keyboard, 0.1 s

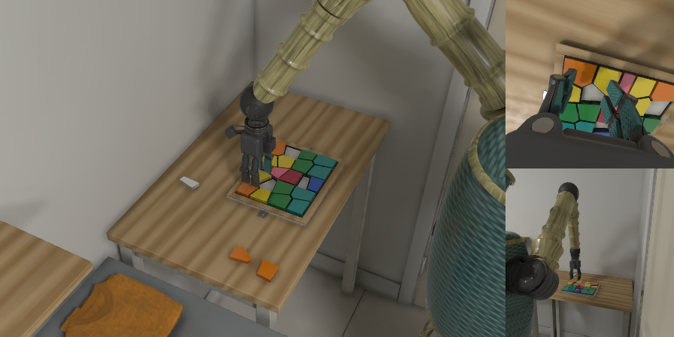R 3 1113 1248, 0 100 0, 51 0 86, 54. Base. Camera 1173, 0 66 75, 100 1 0

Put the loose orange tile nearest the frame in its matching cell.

> a4 r1 s25 q1
